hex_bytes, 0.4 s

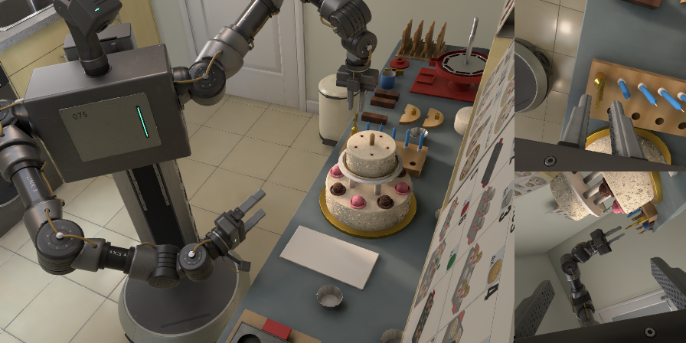R -77 797 772, 74 -18 65, -8 93 35, 110. L 217 771 1128, 0 100 0, 89 -1 -45, 22. Base. Camera 1758, -7 66 75, 99 10 0

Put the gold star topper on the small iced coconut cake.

8008008008008008000008068029CC800800800CD5800800800
